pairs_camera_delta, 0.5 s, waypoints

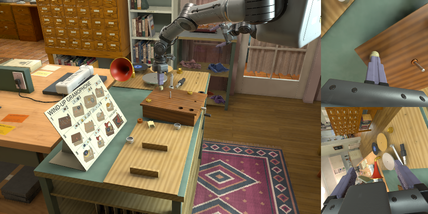R 333 -419 1682, -63 12 77, 40 90 19, 94. L 1 -143 1618, 1 87 48, 45 43 -78, 0. Base. Camera 798, -1 -87 -49

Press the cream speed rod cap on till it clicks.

L: position x=+2 y=+9 z=+4 grip=+1 | base forward=+0 left=+0 turn_left=+0.0
